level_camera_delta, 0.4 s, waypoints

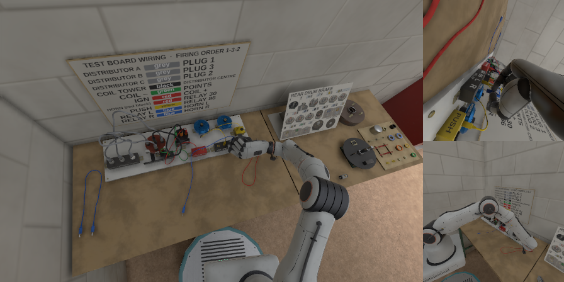R 209 893 455, -63 29 72, -76 -4 -65, 0, tips 25 52 154, 26 77 157, 9 64 89, -14 61 79, -31 59 72. Base. Camera 989, 10 89 44, 99 -11 0

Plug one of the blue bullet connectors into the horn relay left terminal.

R498500499500500500501t500505498i501494497m500500500r499500500l501500500 B500500500
